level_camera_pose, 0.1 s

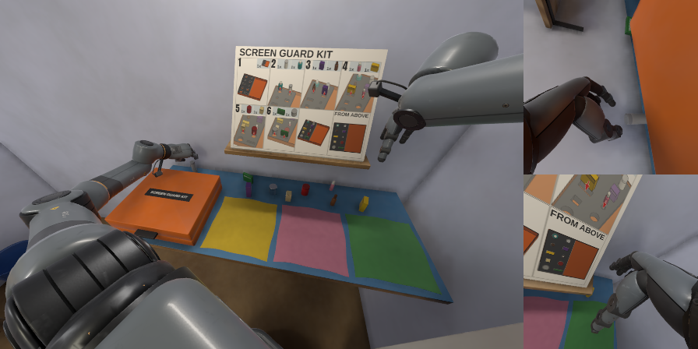R 328 252 393, 0 100 0, 57 0 82, 96, tips 17 -13 122, 29 106 123, 6 107 125, -18 107 121. L -359 516 695, -12 75 65, -93 14 -33, 24, tips 16 -18 124, 26 -75 125, 6 -43 75, -13 -40 66. Base. Head 35 42. Camera 629, 0 67 74, 100 0 0
R582563348500600500557500582096t500500500i500500500m500500500r500500500 L410629424488575565407514467024t500500500i500500500m500500500r500500500 B500500500 E500500

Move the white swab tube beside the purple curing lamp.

L410633426488575565407514467025m500499499r500500499
